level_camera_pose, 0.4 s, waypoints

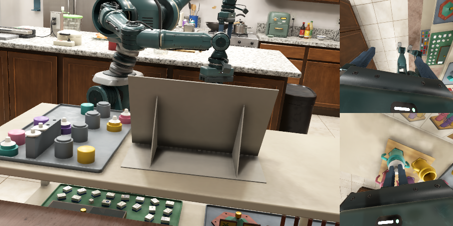R 182 349 1327, 0 100 0, -89 0 -45, 11. L 288 184 1960, 0 100 0, -47 0 -88, 110. Base. Camera 494, 2 29 96, 100 -8 0
R546587582500600500411500455011 L572546740500600500453500412110 B500500500

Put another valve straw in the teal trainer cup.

R546589582500600499411499455000
